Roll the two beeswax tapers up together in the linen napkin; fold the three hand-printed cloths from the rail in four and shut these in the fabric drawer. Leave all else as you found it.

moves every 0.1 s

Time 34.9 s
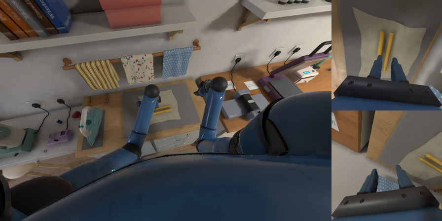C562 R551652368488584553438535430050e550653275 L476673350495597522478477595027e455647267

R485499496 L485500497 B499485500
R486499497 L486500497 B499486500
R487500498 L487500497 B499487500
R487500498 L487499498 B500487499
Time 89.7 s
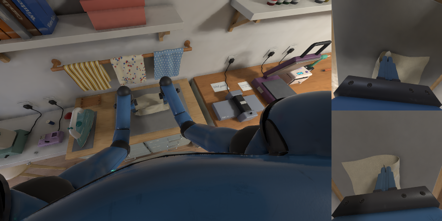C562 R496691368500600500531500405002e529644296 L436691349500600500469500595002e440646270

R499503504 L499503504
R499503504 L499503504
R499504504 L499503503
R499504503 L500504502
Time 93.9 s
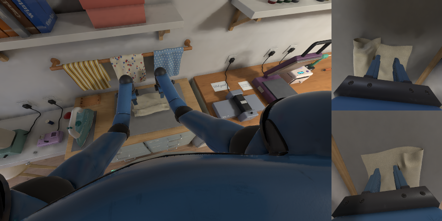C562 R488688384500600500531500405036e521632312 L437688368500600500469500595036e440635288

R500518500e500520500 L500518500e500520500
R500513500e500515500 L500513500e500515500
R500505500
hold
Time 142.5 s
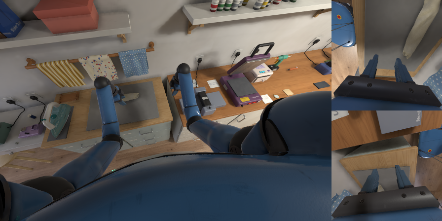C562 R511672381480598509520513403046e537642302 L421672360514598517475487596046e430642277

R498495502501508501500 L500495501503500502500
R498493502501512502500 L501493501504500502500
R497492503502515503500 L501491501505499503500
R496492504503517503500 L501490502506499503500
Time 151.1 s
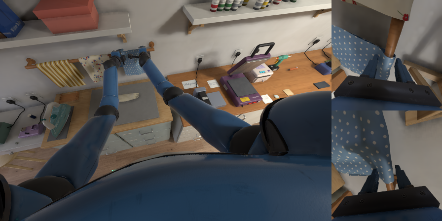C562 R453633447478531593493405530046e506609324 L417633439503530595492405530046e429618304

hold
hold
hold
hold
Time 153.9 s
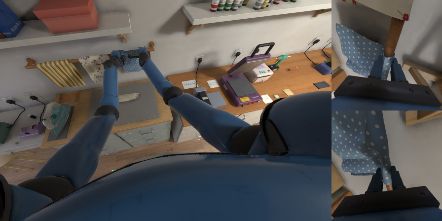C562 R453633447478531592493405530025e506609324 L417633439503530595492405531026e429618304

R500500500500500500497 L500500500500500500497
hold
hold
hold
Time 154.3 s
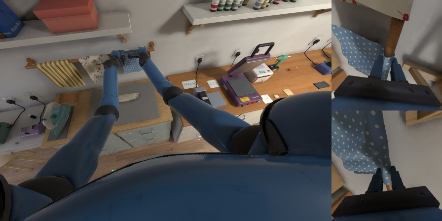C562 R453633447478531592492405530025e506609325 L417633439503530595492405530025e429617304

hold
hold
hold
hold
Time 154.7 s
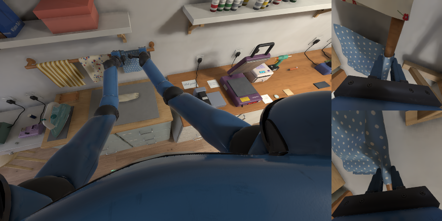C562 R453633447478531592492405530025e506609325 L417633439503530595492405530025e429617304

hold
hold
hold
hold
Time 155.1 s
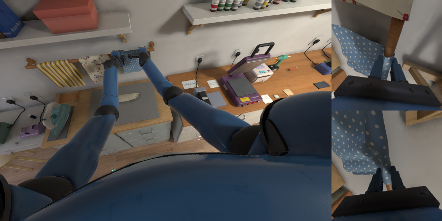C562 R453633447478531592492405530025e506609325 L417633439503530595492405530025e429617304

hold
hold
hold
hold
hold
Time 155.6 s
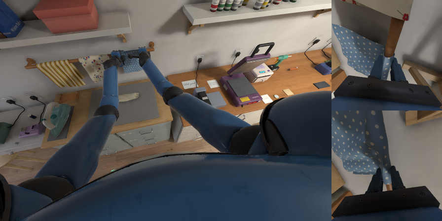C562 R453633447478531592492405530025e506609325 L417633439503530595492405530025e429617304

hold
hold
R501500499
L500499499
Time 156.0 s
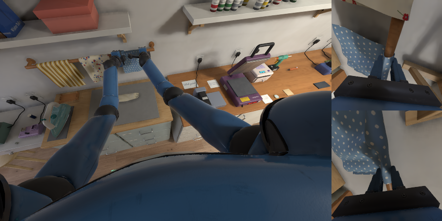C562 R453633447478531593493405530024e506610324 L418633439503530595492405530025e429617304

R501499498 L501499498
R501499497 L501499497
R501499496 L501498496
R501498495 L501498495
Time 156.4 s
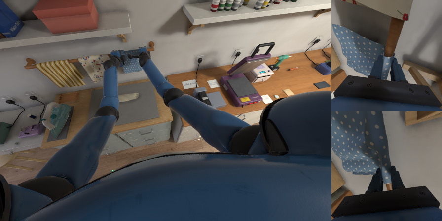C562 R453633446478531592493405530024e507611323 L418633438503530595492405531025e430618303

R501498494 L501498494
R501498494 L502498494
R501498495 L502498495
R501498496 L501498496
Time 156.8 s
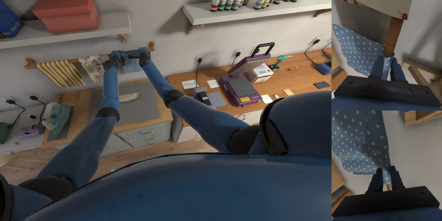C562 R453632445478531592492405530024e507613322 L418632437503530595492405530024e430620302

R501498496 L501499496
R501499497 L501499496
R500499498500500500497 L501499497
R500499498 L501500498500500500497
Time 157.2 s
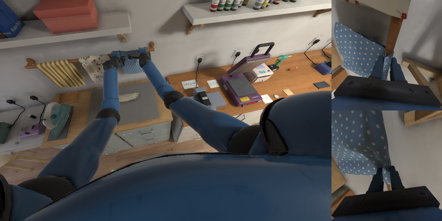C562 R454632445478531592493405530022e507614322 L418632436503530595492405530023e430621302

R500499498 L500500498
R500499499500500501497 L500499498
R500499499 L500499498500500500497
R501499498500500500497
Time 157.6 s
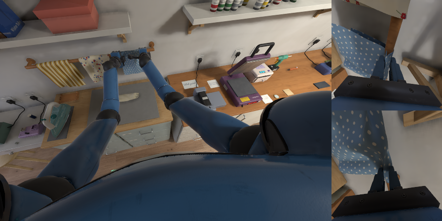C562 R454632444478531592493405531014e508615321 L418632435503530595492405530018e430622301

L500500499500500500497
R500499499500500500497 L501499499
R500499499 L501499499500500500497
R500499498500500500497
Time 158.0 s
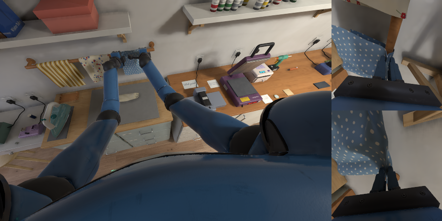C562 R454631443478531592493405531010e508616321 L419631435503530595493405530013e430623300

L500499499500500500497
R501499498 L500499498
L500499498500500500497
R500500499
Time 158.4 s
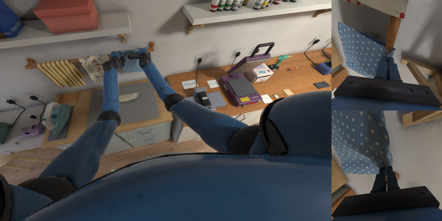C562 R454631443478531592493405531010e508617320 L419631434503530595492405530008e430623300

R500500498500500500496 L500501499
R500500498500500500508 L500501499
R501500499500500500497 L501500499
R501499498 L501500498
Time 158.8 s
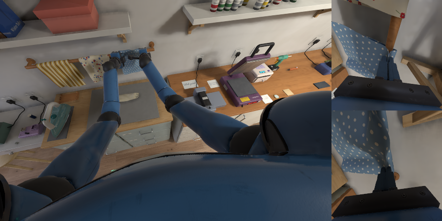C562 R454631442478531592493405531003e509618319 L419631433503530595492405530006e430624299

R501499497 L501499498500500500497
R500498497500500500497 L501498497
R500498497
L500499498500500500508
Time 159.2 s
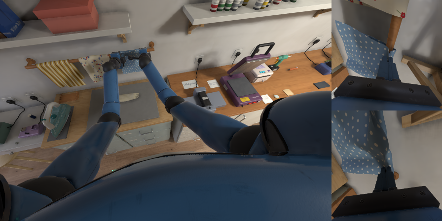C562 R454630441478531592493405531002e509619318 L419631432503530595492405531004e431625298

L500498499500500501497
L500498501501500501500
hold
L500501501500500500508
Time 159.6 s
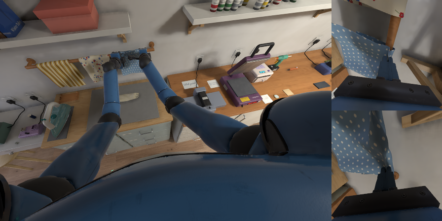C562 R454631440478531592493405531003e509619318 L419630432502530595493405530003e431625298

hold
hold
hold
hold
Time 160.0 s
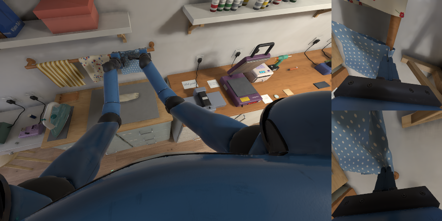C562 R454630440478531592493405531003e509619318 L419630432502530595493405530003e431625298

hold
hold
hold
hold
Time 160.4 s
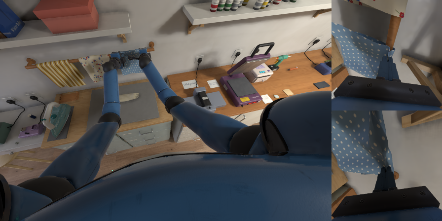C562 R454630440478531592493405531003e509619318 L419630432502530595493405530003e431625298

hold
hold
hold
hold
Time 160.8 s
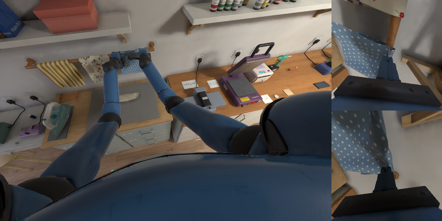C562 R454630440478531592493405531003e509619318 L419630432502530595493405530003e431625298

hold
hold
hold
hold
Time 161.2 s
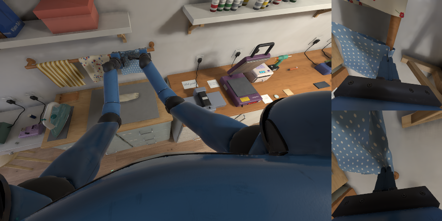C562 R454630440478531592493405531003e509619318 L419630432502530595493405530003e431625298

hold
hold
hold
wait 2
R502500493500500499497 L501501494499500500504
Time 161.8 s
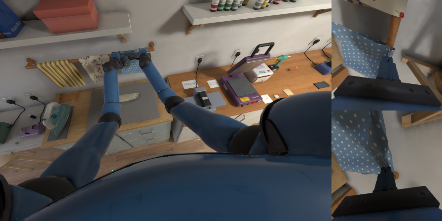C562 R455630440478531592493405530003e509619318 L419630432502530595493405530003e431625298

R504501486499500499500 L502502487
R505502480498500500500 L503502480498501499500
R507501475498501499504 L505501475497501499500
R507503471497501499500 L506502471497500499500
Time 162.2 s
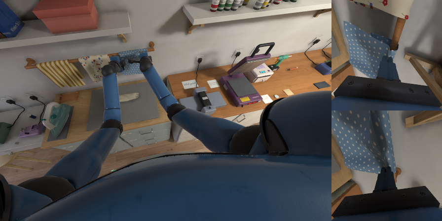C562 R457632430479534592492406533002e511627312 L421632422503534594492406534003e432632292

R507504470496500499500 L507503470497500499500
R507506470496500499500 L507505469496500499500
R507507469495500499500 L507508469495500499500
R507510468495500499500 L506510469495500499500
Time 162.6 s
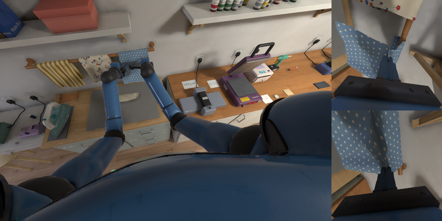C562 R460634416479541589491409540003e515635303 L424635408503540592490409540003e433639282

R506511468495500499500 L506511468495500499500
R505512468494500498500 L506512467494500498500
R505512469494500498500 L505512469494500498500
R504512472494501499500 L503511473494500499500
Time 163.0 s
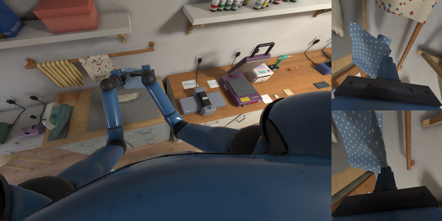C562 R463640403480549585489413547003e518642295 L426640394504547588488413548003e435645272

R503511476494500499500 L503511476494500499500
R502510481495499499500 L502510479494500499500
R500509485495498499500 L501509482495499499500
R498507488495496498500 L500507483495496498500
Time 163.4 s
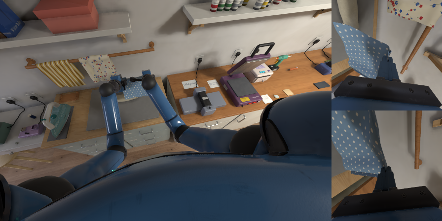C562 R463644394479556581486417554003e520644290 L427644385504554584486417554003e436648266

R497506489496494498500 L500507483494494498500
R497506492496492499500 L500507482494492498500
R496507494496490499500 L500506481495490498500
R494506495497489499500 L500506481495488498500
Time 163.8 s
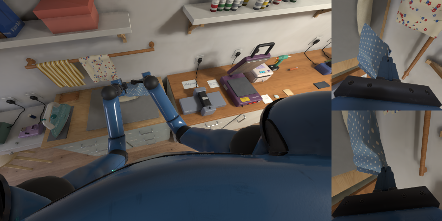C562 R461647391470561574477420556003e522645289 L427647377495561579476423558003e438650261

R493505496497488498500 L499505482495487498500
R491505497497486498500 L499506482496486497500
R490505498497485498500 L500505481496485497500
R489506498498484497500 L501505481496485497500
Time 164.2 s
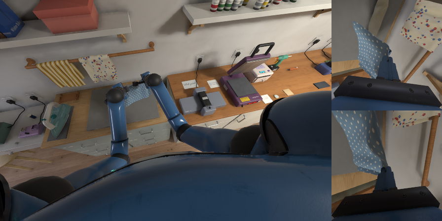C562 R457650390458565563462424553003e523645292 L426650368481567572460428556003e440651258

R489505498498485498500 L501505483496486496500
R494502499499491499500 L500503490498491497500
hold
hold
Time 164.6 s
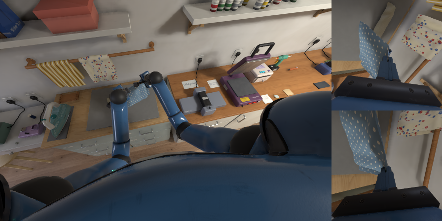C562 R455651389452566557455425549003e523643294 L426651365475569568451430553003e441652256

hold
hold
hold
hold
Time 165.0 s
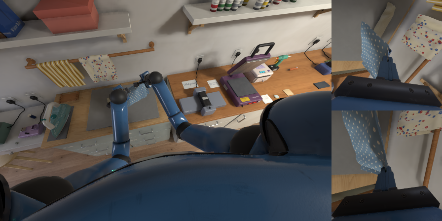C562 R455651389452566558455425549003e523643294 L426651365475569568451430553003e441652256

R495502498499493498500 L501502492498493498500
R489505497499487497500 L501504484497487496500
R487505497499485497500 L502505483497485495500
R487504495499486497500 L502505483498485495500
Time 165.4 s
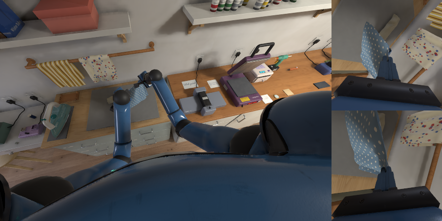C562 R451653388446569549445427542003e522642297 L427652359469573561440435546003e443652256

R488504493499487497500 L502505483498487495500
R488504493500487497500 L502505483498488495500
R488504492500488496500 L501504484498488494500
R488505491500488496500 L501504485498488494500
